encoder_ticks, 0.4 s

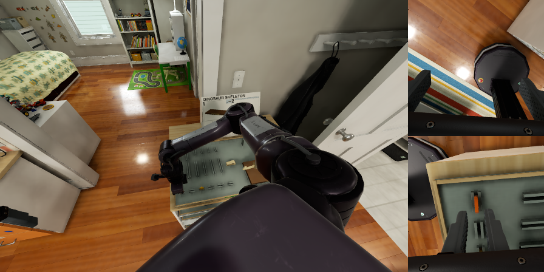R joints 67 36 -100 100 -70 -22 91, 393 -125 899, 0 0 -100, 87 -49 0, 20. L joints 147 53 -135 117 -80 29 144, 420 277 1220, 0 0 -100, 0 -100 0, 110. Torso joints 878. Base. Head -40 48. Camera 116 -50 1587, 51 -43 -75, -64 -77 0
2813,2453,915,3185,1250,1795,3088,20,3717,2655,513,3384,1139,2376,3685,110,878,0,0,2048,1594,2595

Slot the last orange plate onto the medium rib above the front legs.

2803,2452,910,3170,1268,1790,3071,20,3717,2654,513,3383,1140,2376,3685,110,878,0,0,2048,1594,2595
